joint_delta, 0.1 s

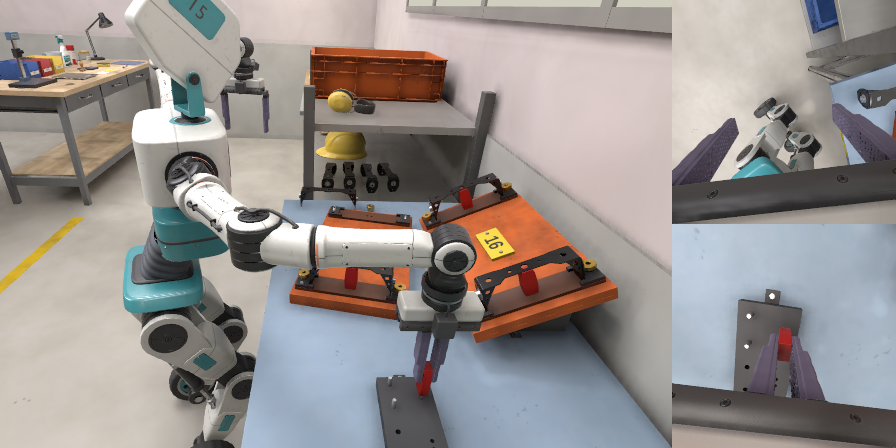R joints 117 79 -115 54 -87 94 -97, 378 -695 930, -1 0 -100, 94 -33 -1, 15. L joints 11 119 24 122 134 -101 100, 270 330 1109, 0 0 -100, 87 -50 0, 128. Torso joints 315. Base. Camera 19 -1099 1497, 35 81 -47, 93 -37 4

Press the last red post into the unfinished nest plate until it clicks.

R531483522500481549505485 L500499499500499500500500 B500500500
